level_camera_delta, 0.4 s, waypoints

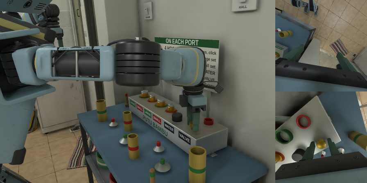R 174 359 699, 0 100 0, 12 0 -99, 42. L -450 117 1199, 0 100 1, -66 -1 75, 110. Base. Camera 463, -2 30 95, 100 7 0

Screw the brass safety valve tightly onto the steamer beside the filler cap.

R500500499500396500500 L500500500 B500500500
